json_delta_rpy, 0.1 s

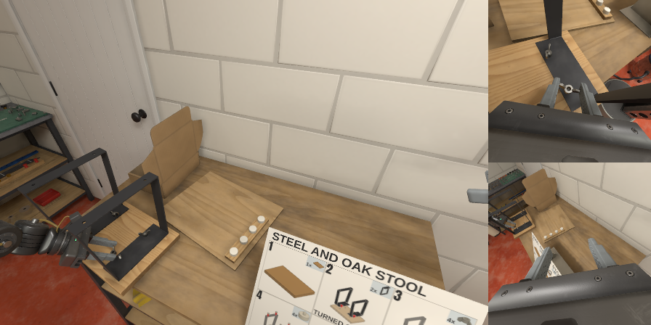R 482 -318 471, 58 58 -57, 71 -70 0, 70. L 473 493 74, 37 -63 -68, -86 -50 0, 38. Base. Camera 136 16 730, 78 14 -60, 18 -98 0

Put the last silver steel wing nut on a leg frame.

{"left": {"position": {"x": 1.3, "y": -1.7, "z": -3.3}, "grip": 0.25}}
